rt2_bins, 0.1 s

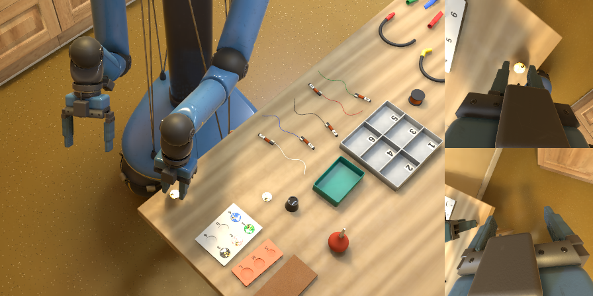R 511 -284 938, 63 -10 -77, -30 -95 -12, 94. L 603 -85 835, 15 -8 -98, -50 -87 0, 37. Camera 1318 -63 2156, -53 7 -85, 11 99 2

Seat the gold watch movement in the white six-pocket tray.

0 128 128 128 128 128 128 0 128 127 127 129 127 126 156
